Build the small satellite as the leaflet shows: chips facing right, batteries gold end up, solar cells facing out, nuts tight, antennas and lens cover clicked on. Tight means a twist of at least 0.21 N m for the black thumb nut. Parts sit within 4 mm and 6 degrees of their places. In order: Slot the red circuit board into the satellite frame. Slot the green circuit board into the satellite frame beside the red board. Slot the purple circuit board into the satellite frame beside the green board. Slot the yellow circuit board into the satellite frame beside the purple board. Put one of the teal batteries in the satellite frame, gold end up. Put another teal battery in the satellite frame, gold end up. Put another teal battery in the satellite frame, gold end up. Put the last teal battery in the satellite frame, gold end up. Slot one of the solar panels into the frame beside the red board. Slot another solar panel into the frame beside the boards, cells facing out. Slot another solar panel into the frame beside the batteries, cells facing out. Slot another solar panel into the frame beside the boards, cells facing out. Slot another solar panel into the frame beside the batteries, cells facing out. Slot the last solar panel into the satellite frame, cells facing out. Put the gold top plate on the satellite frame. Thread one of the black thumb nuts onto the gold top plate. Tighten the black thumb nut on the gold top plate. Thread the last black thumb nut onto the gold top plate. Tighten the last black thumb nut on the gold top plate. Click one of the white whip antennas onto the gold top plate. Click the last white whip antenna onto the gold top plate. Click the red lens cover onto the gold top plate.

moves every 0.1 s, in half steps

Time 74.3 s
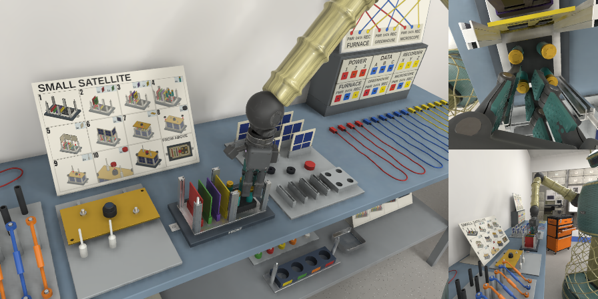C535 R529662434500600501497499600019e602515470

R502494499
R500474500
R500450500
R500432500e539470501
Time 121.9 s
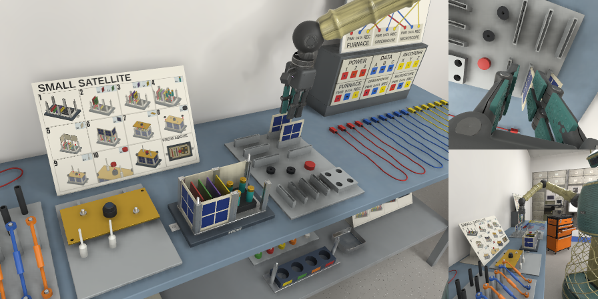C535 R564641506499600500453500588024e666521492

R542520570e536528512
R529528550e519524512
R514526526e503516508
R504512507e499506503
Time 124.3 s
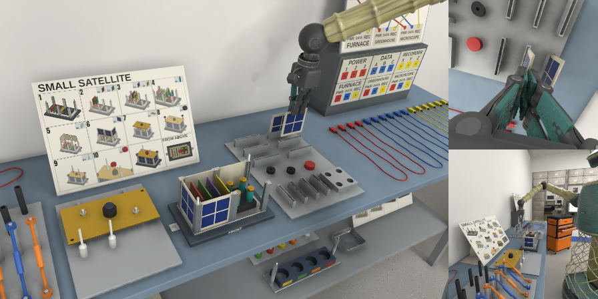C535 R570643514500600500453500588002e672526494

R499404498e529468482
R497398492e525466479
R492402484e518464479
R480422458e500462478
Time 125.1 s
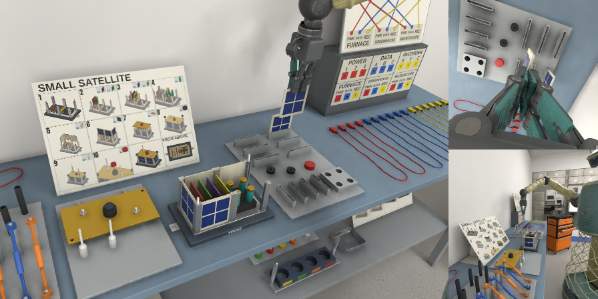C535 R560616493501600501453500588002e671511485

R457500406e449472483
R457500406e448472481
R456500405e445474480
R456500405
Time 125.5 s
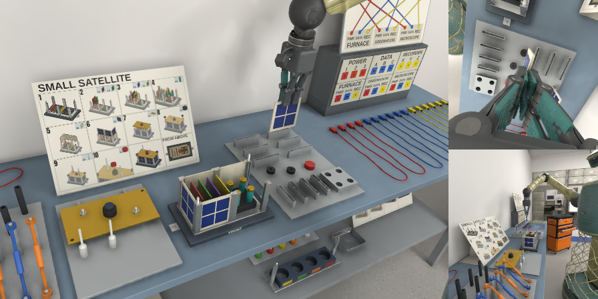C535 R551617473501600501453500588002e658504481

R457500406
R457500406e441478474
R456498405e439482475
R457500406
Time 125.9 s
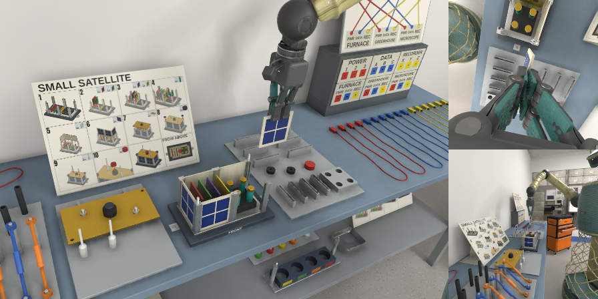C535 R541616452501600501453500588002e644498474

R457500406
R456500405497500502500
R458504408e435488465
R463520419e433496469
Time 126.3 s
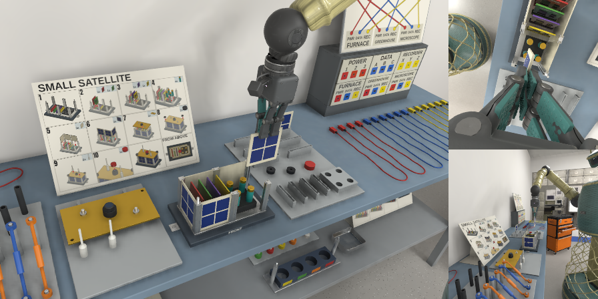C535 R532617432500600500453500588002e629493465

R467538433e432504472
R480546461e448512486
R493542485e468514499
R502526499e486510504
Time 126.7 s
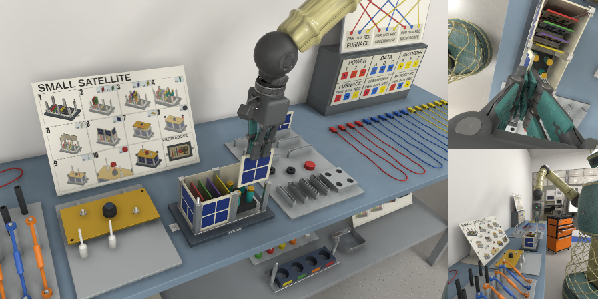C535 R529627425500600500453501588002e617495461

R501508502e497504502
hold
hold
R499508498502500499500
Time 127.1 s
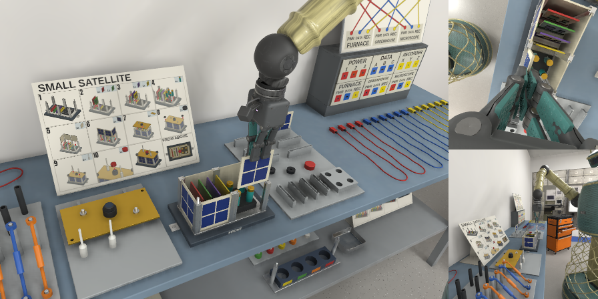C535 R528627425500600500453500588002e616495462

R499518498
R499520498
R499516498
R500508500
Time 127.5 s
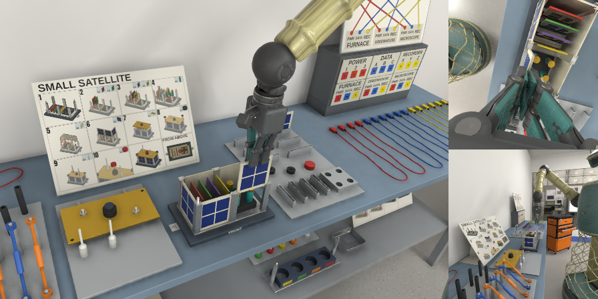C535 R528631425501600500453500588002e613496461

R500502500
hold
hold
R500524500
R500548500e473520503
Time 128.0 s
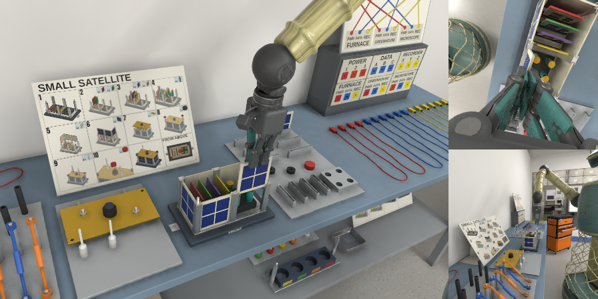C535 R528633425500600500453500588002e612497461

R499562498e466526503
R500564500e461526499
R500560500e463524498
R500552500e467522497
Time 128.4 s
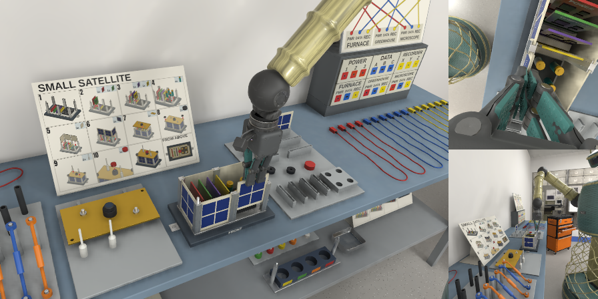C535 R528647425501600500453500588002e604503461

R500540500e475518497
R500528500e483514499
R500512500
hold
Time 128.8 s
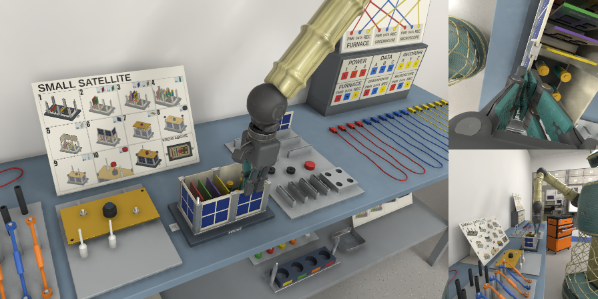C535 R528653425500600500453500588002e600506461

hold
R500502500500500500510
R500502500500500500506
hold
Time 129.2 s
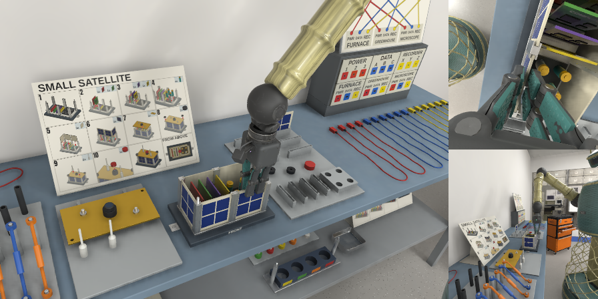C535 R528653425500600500453500588012e600506461

R499500498
R499494498
R501470502
R505444511
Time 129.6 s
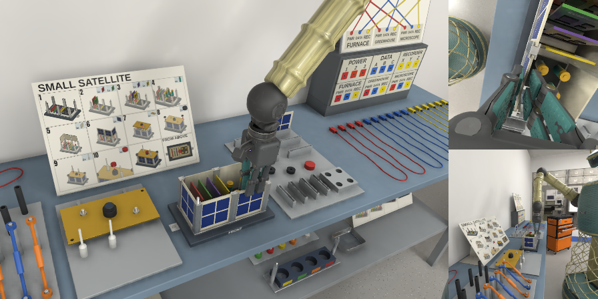C535 R528651425500600500453500588012e602505461

R514436541e565480525
R523448570e579492542
R530474592e577506551
R533492600500500500512e571514548
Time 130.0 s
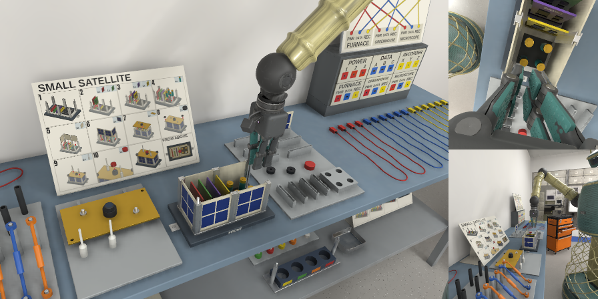C535 R533640439500600500453500588012e618502469

R534500602e567520545
R534500602502500499500e566522544
R534500602e562522539
R534500602e562522534
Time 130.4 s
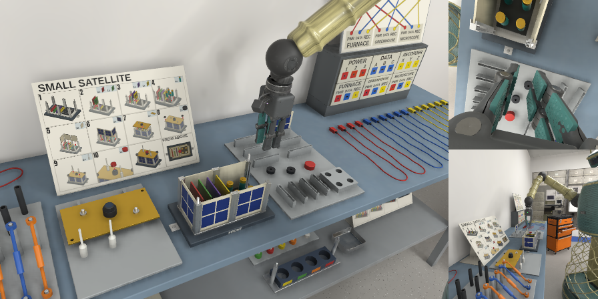C535 R541640462500600500453500588024e633507479

R533500600e561524532
R531498601e557524530
R532500603e555524527
R534500602e551526524
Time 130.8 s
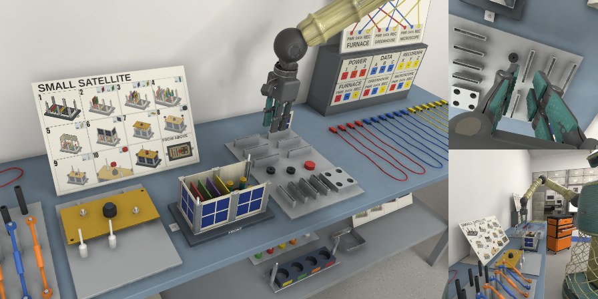C535 R547640481500600500453500588024e647513486

R533500600e549524521
R533498600e543526520
R533500600e541528519
R533502600e535528518
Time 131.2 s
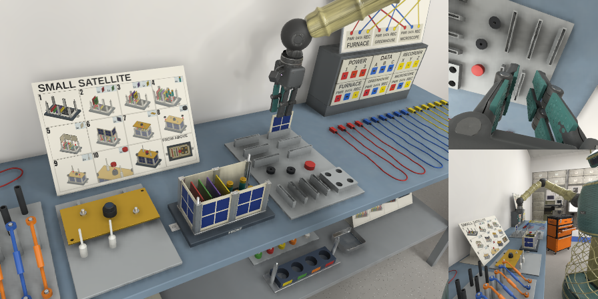C535 R556640507500600499453501588024e657520491

R531506597e530530517
R528514589e521530515
R521524567e509528514
R512530542
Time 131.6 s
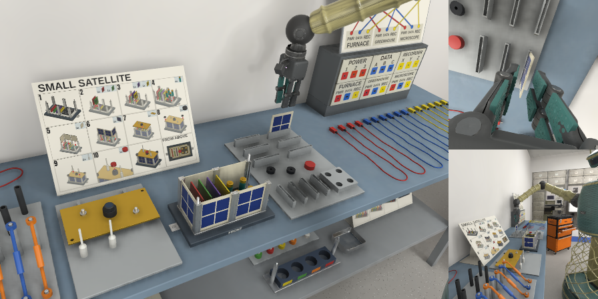C535 R562643524500600499453501588024e662527494

R505520518
hold
hold
hold
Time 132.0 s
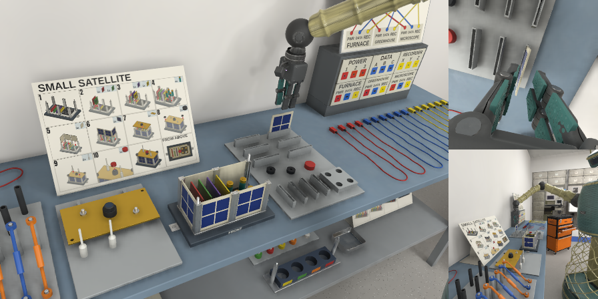C535 R563646528500600500453500588024e662528495

hold
hold
R499520498
R500542496
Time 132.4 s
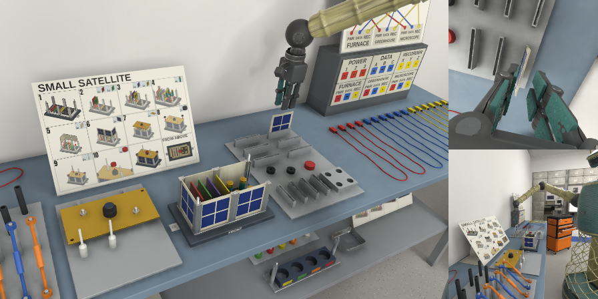C535 R563648528500600500453500588024e661529495

R500548496
R498538497
R499520498501500502500
hold
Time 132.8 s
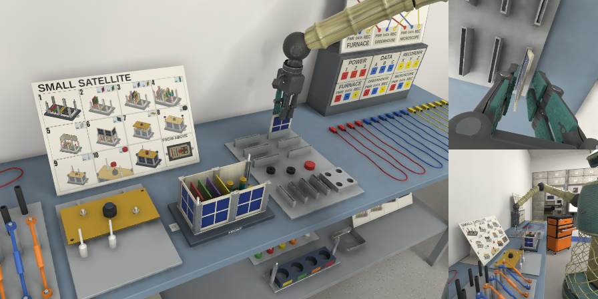C535 R563656528500600500453500588024e658532496

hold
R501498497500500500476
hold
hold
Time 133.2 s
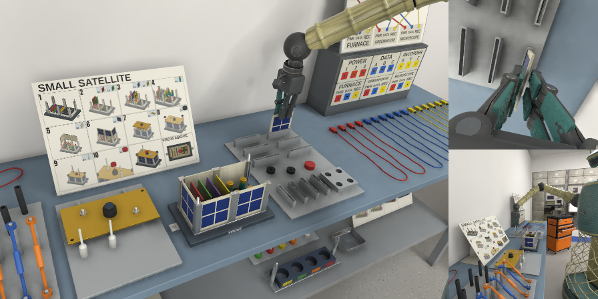C535 R563656528500600500453500588002e658531496

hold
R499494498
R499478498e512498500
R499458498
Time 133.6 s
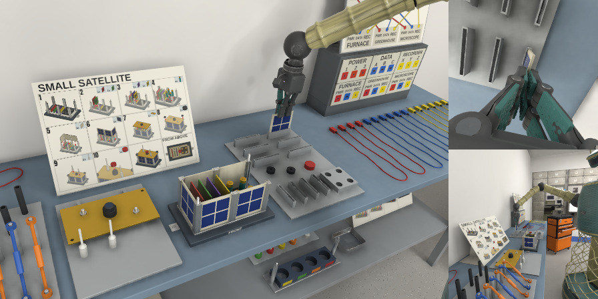C535 R563655528500600500453500588002e659531496

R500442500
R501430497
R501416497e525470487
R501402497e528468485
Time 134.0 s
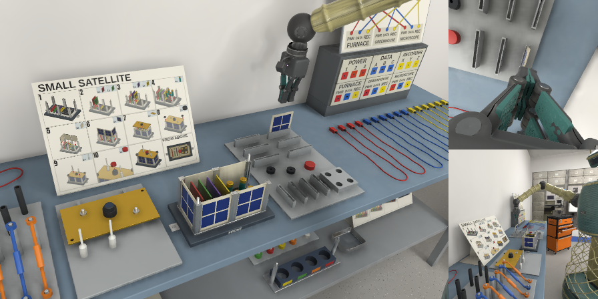C535 R563639528499600500453499588000e664525494

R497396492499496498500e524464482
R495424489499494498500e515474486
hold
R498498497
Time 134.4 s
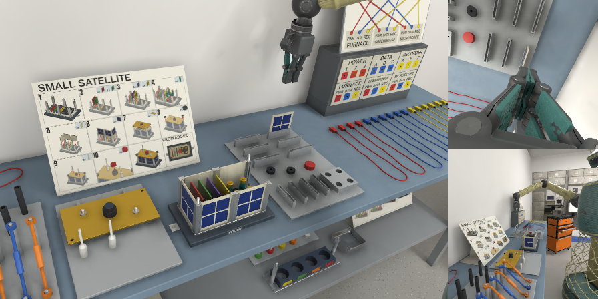C535 R562624526500600500451500587000e668520491

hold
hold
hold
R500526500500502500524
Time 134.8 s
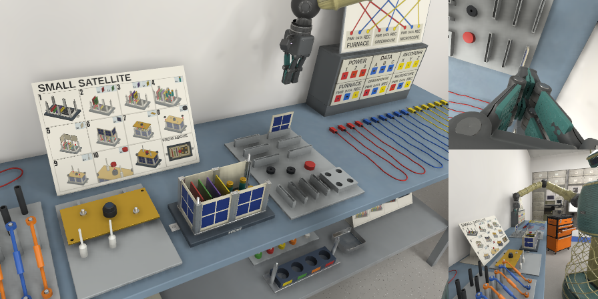C535 R562624526500600500451500587000e668520491

R500556504
R503576508500502500500
R503578508500504500500e482532516
R502566503e485530514
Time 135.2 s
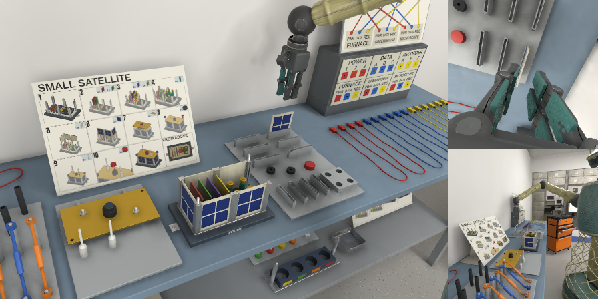C535 R563639528500600499453501588024e664525494

R501550502e489520509
R500526500e493510504
Re501502502
R501498497
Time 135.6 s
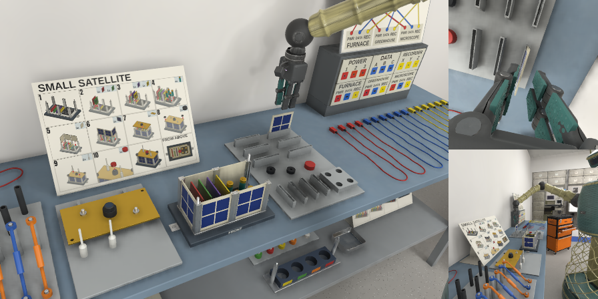C535 R563646528500600500453501588024e662528495

hold
hold
hold
R501520497
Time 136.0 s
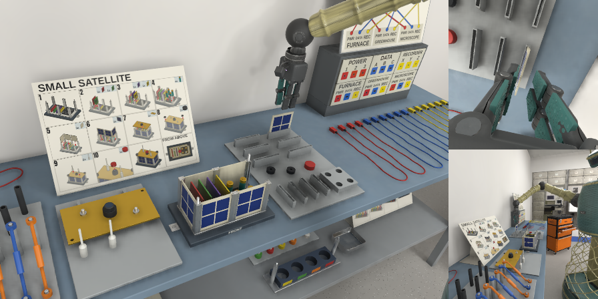C535 R563647528500600500453500588024e662528495

R500542496
R498548494
R498540497501500502500
R500522496
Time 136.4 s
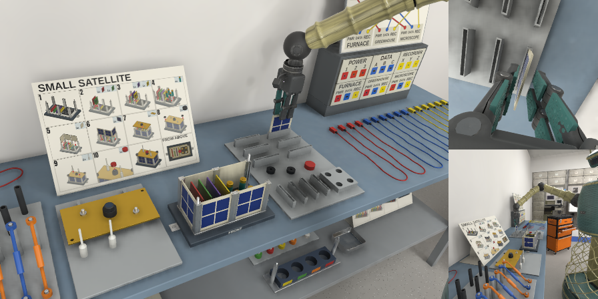C535 R563656527500600500453500588024e658531496

hold
hold
R499498498502500499476
hold
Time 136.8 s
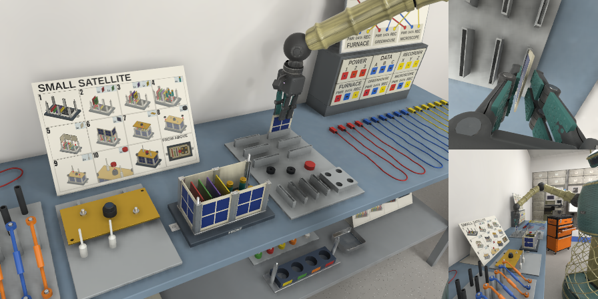C535 R563656527500600501453499588008e658531496

hold
hold
R500494500e508506502
R500478500
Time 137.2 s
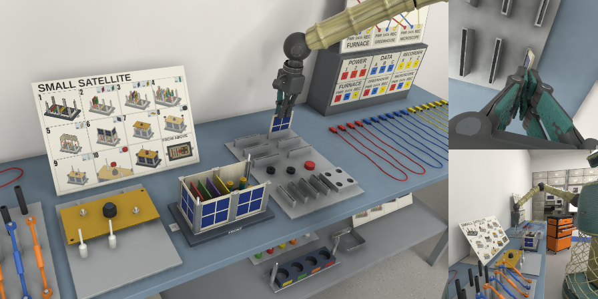C535 R563656527500600501453499588002e658532496

R501458497
R501442497
R501430497
R499414498e526472488
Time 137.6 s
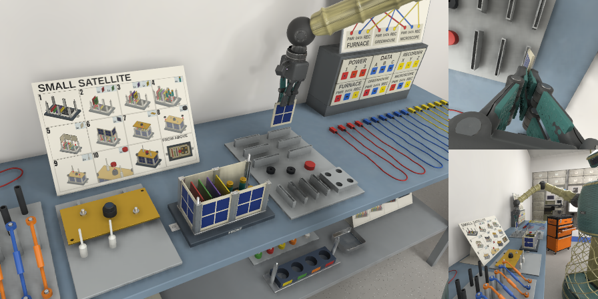C535 R563642527500600501453499588002e662527494

R498400497e529470486
R497396492499496498500
R494402480499490498500
R485424457500480500500
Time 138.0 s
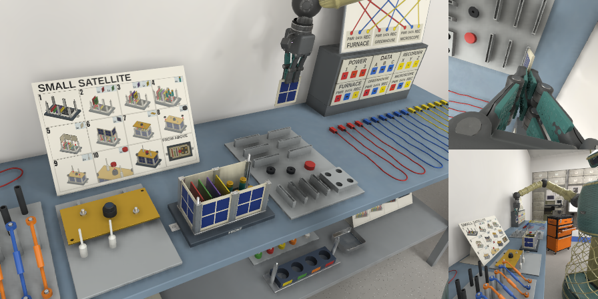C535 R562621524500600501448499586002e668519490

R478452438500470500500
R476478432499464498500e494490494
R477494430499462498500e492498498
R477500430500464500500e489498498
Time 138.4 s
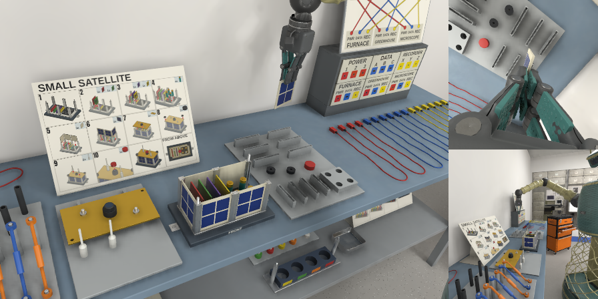C535 R557617509500600501427500569002e667516488

R477500430500464500500
R477500430500464500500
R477500430500464500500
R477500430498464501500e480498498
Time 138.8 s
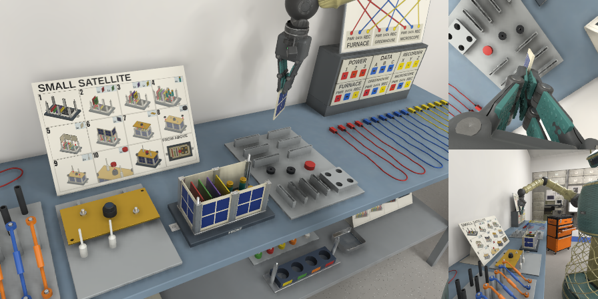C535 R552617494500600501411499546002e663513487

R477500430498464501500e479500501
R476498432500464500500e476498499
R477498430500464500500
R477500430499464498500
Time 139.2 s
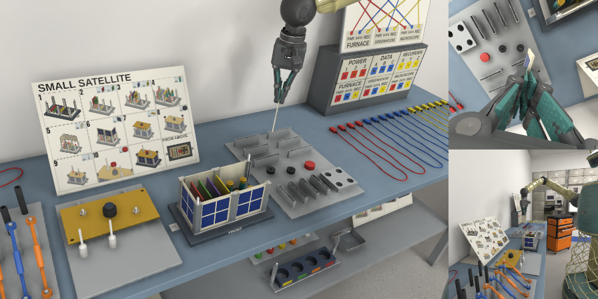C535 R546617479500600501402500520002e658512486

R477498430499462498500
R475500431498464501500
R477500430498464501500e469500496
R478500431500464500500e467502497
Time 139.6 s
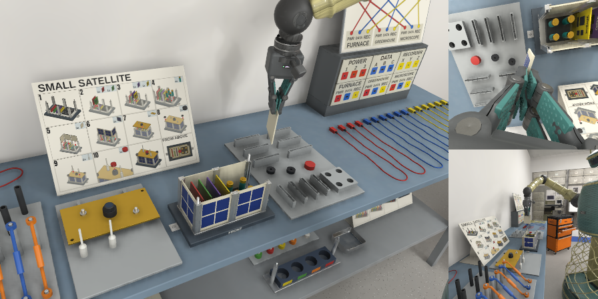C535 R541617463500600501400500491002e650511485

R478500431500464500500
R477500430498464501500
R477504430498464501500
R479520433500466500500
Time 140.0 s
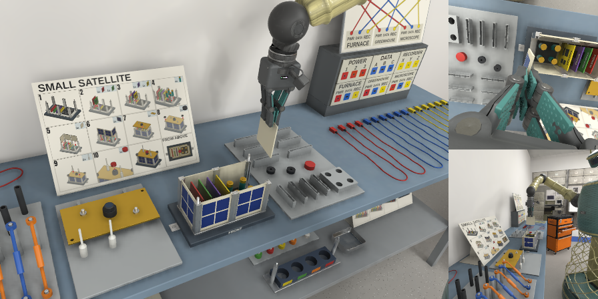C535 R536618448500600501407500464002e641510482

R481534441500470500500e450514496
R486544464500480500500
R495544489
R502528499
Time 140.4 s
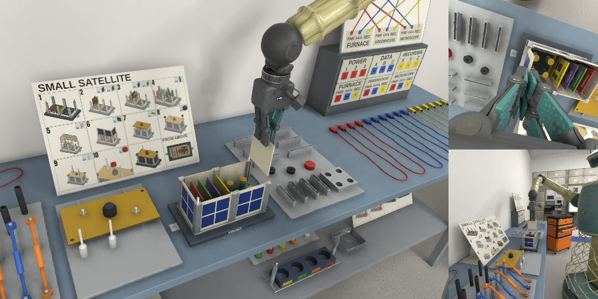C535 R533626442500600501412501453002e632513482

hold
hold
R499498498
hold
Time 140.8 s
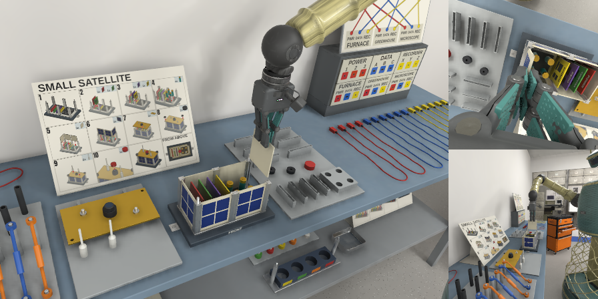C535 R534627442500600501412500453002e632513482

hold
R501508497499500498500
R500516496497498499500
R499520498
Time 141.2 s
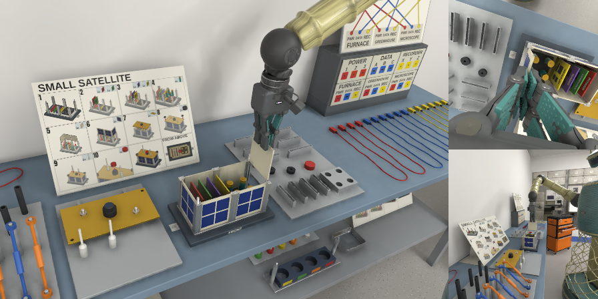C535 R534629441500600500412500453002e631514482

R498516501
R500508500
hold
hold
hold
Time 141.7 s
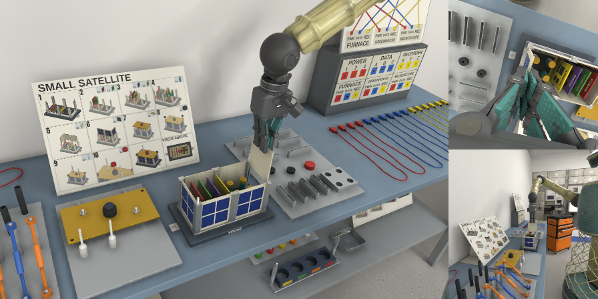C535 R534631442500600500412500453002e630515483

R499522498
R499548498e478522507
R499562498e472530508
R500564500500500500500e473528505
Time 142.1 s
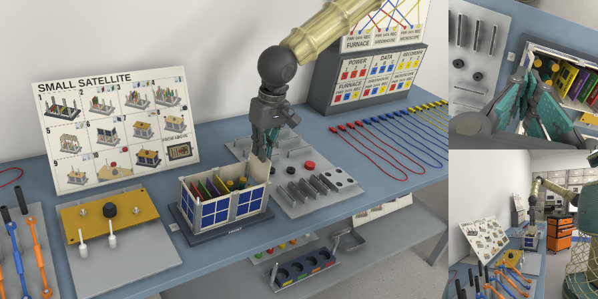C535 R533640441501600500412501453002e626519484

R500562500e473528505
R500554500e476524503
R500540500e482518502
R500526500
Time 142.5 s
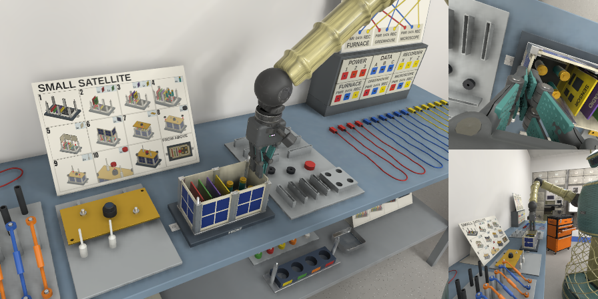C535 R534652442501600500412501453002e621524485

R500512500
hold
hold
R499502498500500500510
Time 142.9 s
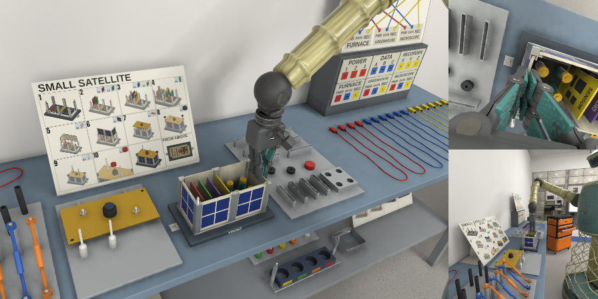C535 R534653442501600500412500453002e620524485

R499502498500500500506
hold
hold
R499482498
